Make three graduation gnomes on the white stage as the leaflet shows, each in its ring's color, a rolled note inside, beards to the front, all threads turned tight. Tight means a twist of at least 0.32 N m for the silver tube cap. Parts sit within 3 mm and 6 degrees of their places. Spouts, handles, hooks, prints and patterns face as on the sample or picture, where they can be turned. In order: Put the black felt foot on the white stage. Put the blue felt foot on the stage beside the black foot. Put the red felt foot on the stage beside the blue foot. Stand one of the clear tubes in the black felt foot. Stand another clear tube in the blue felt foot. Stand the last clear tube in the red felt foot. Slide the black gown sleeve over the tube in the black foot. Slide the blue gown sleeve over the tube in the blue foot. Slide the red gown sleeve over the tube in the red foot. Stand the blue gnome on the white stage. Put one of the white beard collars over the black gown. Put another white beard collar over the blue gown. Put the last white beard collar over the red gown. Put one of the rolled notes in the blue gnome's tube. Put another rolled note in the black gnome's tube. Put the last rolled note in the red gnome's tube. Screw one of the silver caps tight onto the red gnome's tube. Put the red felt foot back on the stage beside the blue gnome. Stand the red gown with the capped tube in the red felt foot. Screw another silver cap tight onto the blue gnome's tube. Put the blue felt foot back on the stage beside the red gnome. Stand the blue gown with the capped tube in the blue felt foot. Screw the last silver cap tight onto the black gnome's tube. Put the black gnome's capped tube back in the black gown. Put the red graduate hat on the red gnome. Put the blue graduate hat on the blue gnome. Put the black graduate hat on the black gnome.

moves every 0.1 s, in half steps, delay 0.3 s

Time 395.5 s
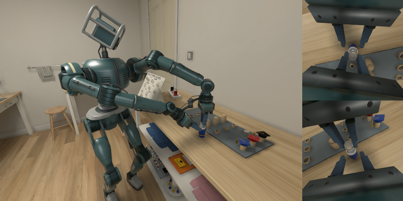C520 R563609414579561508510500401045e454548389 L568603417500600500504500600026e505516440

R510512501 L500500500500466500500
R504504499 L500502500500480500500
R502502498500502500483 L500502500
hold
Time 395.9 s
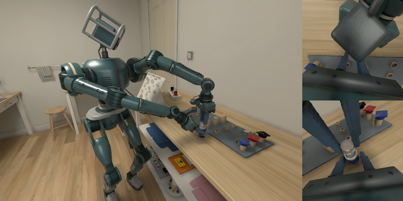C520 R570616415580560504505500400045e458554399 L569602417500600500477500597026e504516440

L500500500500500500500
hold
L500498500
R500496500500500500493 L500496500
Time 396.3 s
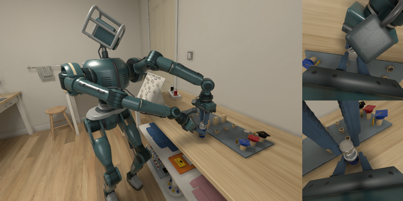C520 R570617415580560503504500400035e459555400 L569602417500600500469500595026e504517439

R500494502 L500494502
R499494504 L497494506
R497496510 L497496510
R496496518500500500504 L496498518
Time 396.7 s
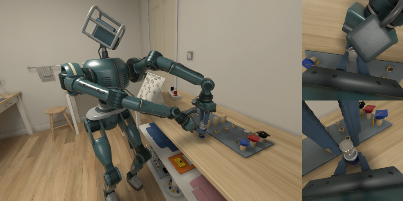C520 R570617415580560503504500400034e459555400 L569602417500600500469500595026e504517439

R495498526 L495498526
R494500533 L492500531
R491502535 L491500535
R491502535 L491502535e497482506
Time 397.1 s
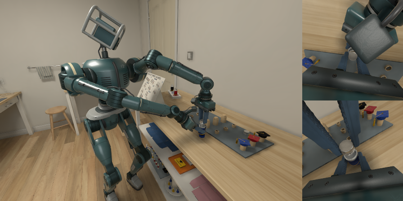C520 R570615417580560503504500400034e458554400 L568601419500600500469500595026e503515439

R492506533 L492506533
R494512529 L494512528
R495516524 L495516522
R498516514 L496520514
